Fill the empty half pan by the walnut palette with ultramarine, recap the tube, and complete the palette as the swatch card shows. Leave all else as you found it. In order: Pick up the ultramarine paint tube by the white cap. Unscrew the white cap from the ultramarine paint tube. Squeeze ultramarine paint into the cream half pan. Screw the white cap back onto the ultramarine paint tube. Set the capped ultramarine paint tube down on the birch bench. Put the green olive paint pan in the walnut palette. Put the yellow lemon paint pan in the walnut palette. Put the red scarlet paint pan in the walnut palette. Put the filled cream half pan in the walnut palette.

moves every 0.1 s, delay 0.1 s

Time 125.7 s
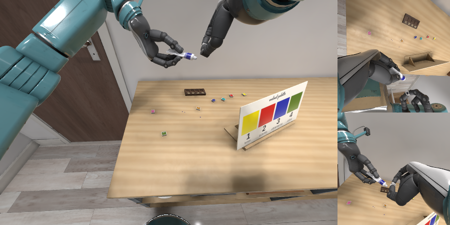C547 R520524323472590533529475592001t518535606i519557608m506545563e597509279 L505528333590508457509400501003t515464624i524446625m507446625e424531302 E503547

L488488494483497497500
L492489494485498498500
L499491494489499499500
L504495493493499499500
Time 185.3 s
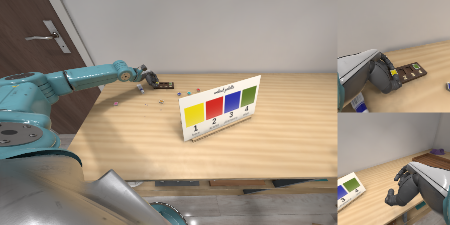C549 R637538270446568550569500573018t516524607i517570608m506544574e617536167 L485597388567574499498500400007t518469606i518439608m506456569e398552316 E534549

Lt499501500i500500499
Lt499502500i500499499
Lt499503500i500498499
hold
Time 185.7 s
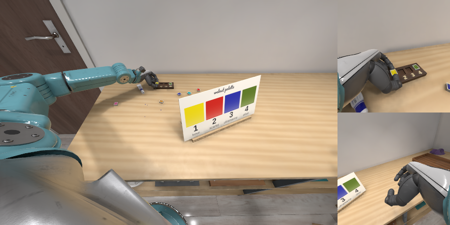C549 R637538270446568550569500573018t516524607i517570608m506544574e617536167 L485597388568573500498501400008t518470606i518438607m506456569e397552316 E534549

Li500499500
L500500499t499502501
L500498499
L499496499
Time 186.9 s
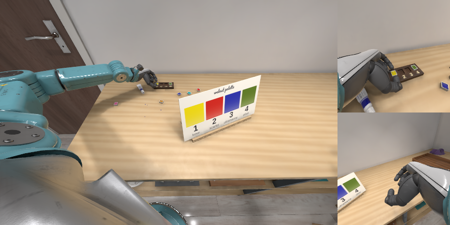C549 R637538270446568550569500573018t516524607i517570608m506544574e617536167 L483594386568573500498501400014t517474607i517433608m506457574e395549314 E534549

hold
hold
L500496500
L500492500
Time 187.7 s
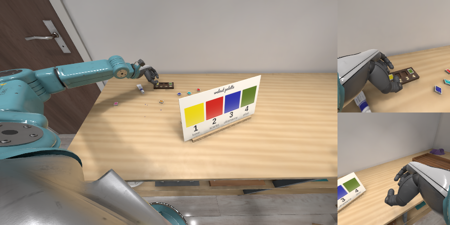C549 R637538270447568550569500573018t516524607i517570608m506544574e617536167 L487588385568573500498501400015t517474607i517432608m506457574e396549315 E534549

L544489492500501500500e525514517
L549493491e531517519
L551499490501500500500
L551504490501500500500
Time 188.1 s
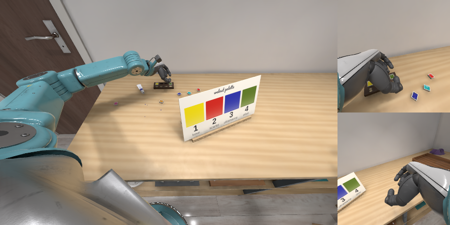C549 R636538269447568550569500573018t516524607i517570608m506544574e617536167 L508583381568573499497502400017t517475607i517431608m506457574e410556324 E534549

L550508491
L548511491501501500500
L543513492
L535514493
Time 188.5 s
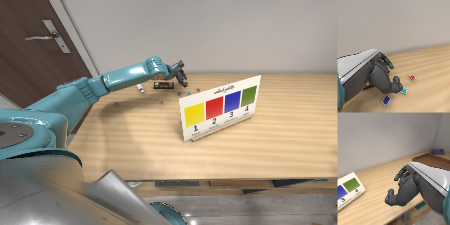C549 R636538269447568550569500573018t516524607i517570608m506544574e617536167 L526587377568573499496503400017t517475607i517431608m506457574e422563327 E534549

L524511495e521507502
L514507497
L506502499
L502502499
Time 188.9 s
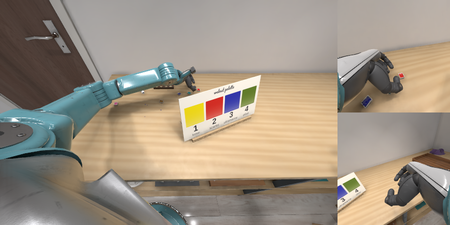C549 R637538270447568550569500573018t516524607i517570608m506544574e617536167 L536591375568573500496503400017t517475607i517431608m506457574e432567329 E534549

hold
L500500500
hold
hold
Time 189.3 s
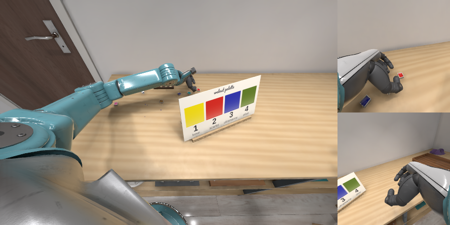C549 R637538270446568550569500573018t516524607i517570608m506544574e617536167 L536591375568573500496503400017t517475607i517431608m506457574e433568328 E534549

hold
L503502501
L506505502
L511509503
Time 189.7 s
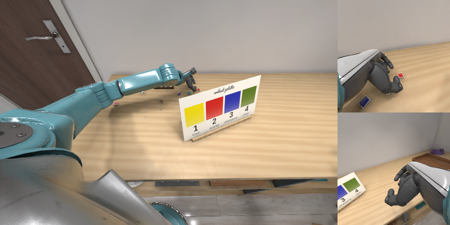C549 R637538270447568550569500573018t516524607i517570608m506544574e617536167 L537592376568573500496503400017t517475607i517431608m506457574e433568328 E534549

L514512503
L513514503
L510514502
L506512501
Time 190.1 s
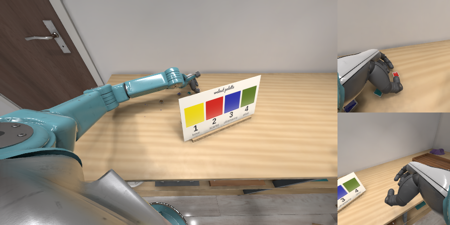C549 R637538270447568550569500573018t516524607i517570608m506544574e617536167 L542598377568573499496503400017t517475607i517431608m506457574e440571328 E534549

L503510501
L501506500
L500504500
hold
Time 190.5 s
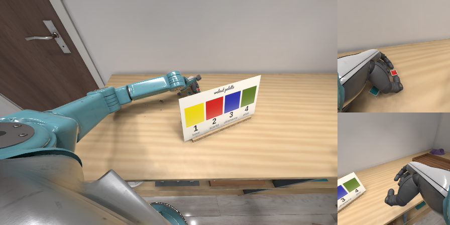C549 R637538270447568550569500573018t516524607i517570608m506544574e617536167 L543600377568573500496503400017t518475606i517431608m506457574e441572328 E534549

L500503500500499500500t499500500
hold
Lt498500500
hold
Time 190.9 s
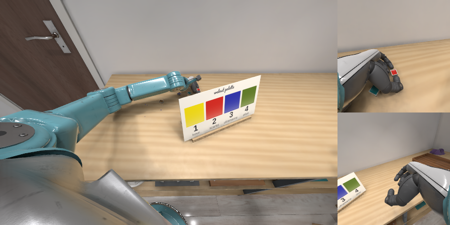C549 R637538270447568550569500573018t516524607i517570608m506544574e617536167 L543600377568573500497503400017t518475606i517431608m506457574e441572327 E534549

L500501500
L500499500t499498501i500503500
Lt500496501i501505500
Li500505500
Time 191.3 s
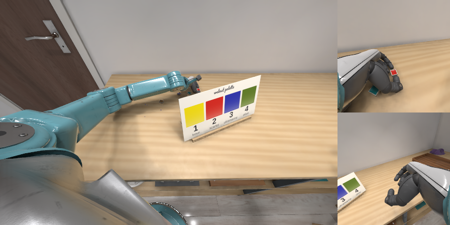C549 R637538270446568550569500573018t516524607i517570608m506544574e617536167 L543600377568573500497503400015t517474606i517432608m506457574e441572327 E534549

Lt500496500i500505500
Li500505500
Li501505500
Lt500501500i500501500
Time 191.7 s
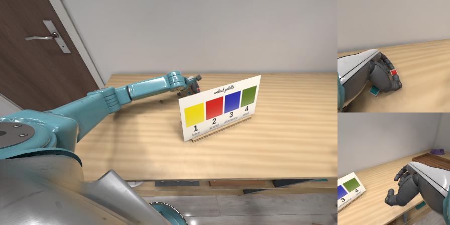C549 R637538270447568550569500573018t516524607i517570608m506544574e617536167 L543600377568573500497503400008t517470607i518438608m506457574e441572327 E534549

Lt500500499i500502499m500500499
Lm500500497
Lt500498499i500503499
Lm500500497
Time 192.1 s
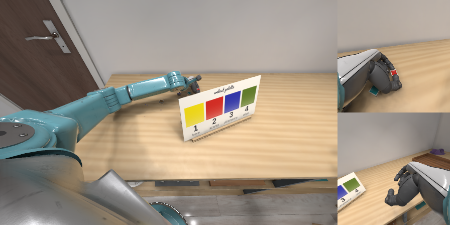C549 R637538270447568550569500573018t516524607i517570608m506544574e617536167 L543600377568573500497503400008t517470606i518439608m506457571e441572327 E534549

Lm500500497
hold
hold
L500499500
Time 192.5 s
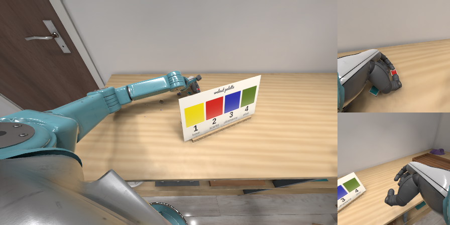C549 R637538270447568550569500573018t516524607i517570608m506544574e617536167 L543600377568573500497503400007t517470606i518439608m507457569e441572327 E534549

L500497500
L500493500
L499488500
L494483501
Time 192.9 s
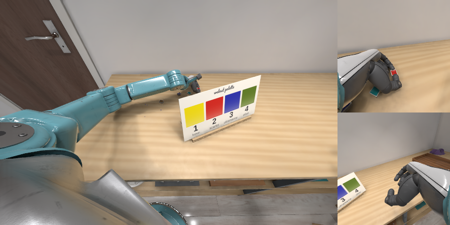C549 R637538270446568550569500573018t516524607i517570608m506544574e617536167 L543597377568573500497503400007t517470606i518439608m507457568e440571328 E534549

L488480503
L476481505e478486503
L466483507e469484501
L457488509500499500500e461485497
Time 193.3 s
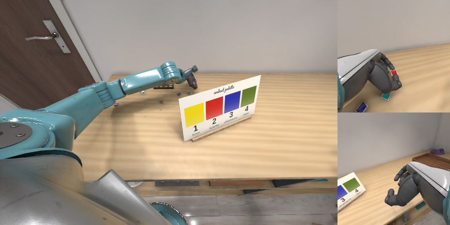C549 R637538270446568550569500573018t516524607i517570608m506544574e617536167 L533589379568573501497503400007t518470606i518439608m507457568e432566329 E534549

L451493510
L448496511
L447498511500499500500
L448502510
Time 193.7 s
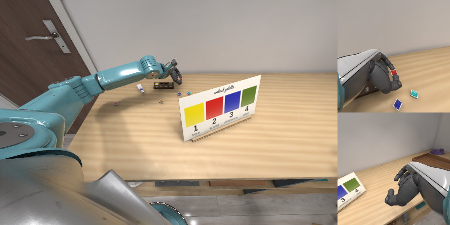C549 R637538269446568550569500573018t516524607i517570608m506544574e617536167 L512587384568573502499503400007t518470606i518439608m507457568e414560325 E534549

L451505510499499500500
L458509509
L467511507500499500500
L479512504
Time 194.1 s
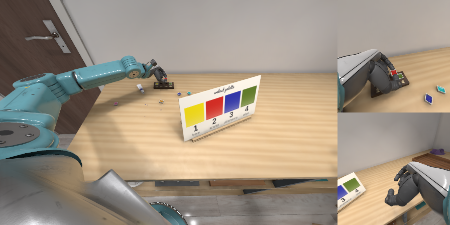C549 R637538269446568550569500573018t516524607i517570608m506544574e617536167 L496589387568573502500503400007t518470606i518439608m507457568e404555320 E534549

L489511502
L496509501
L499505500
hold
